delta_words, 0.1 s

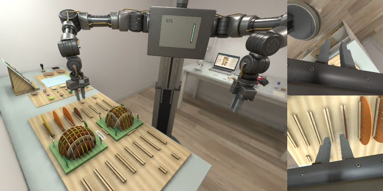R -348 467 749, 0 100 0, -65 0 -76, 22. L 441 370 561, 0 100 0, -12 0 -99, 22. Base. Camera 613, 3 50 87, 100 -5 0

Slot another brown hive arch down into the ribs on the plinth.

R left 10 down 1 away 3 cw 3 L near 1 B500500500
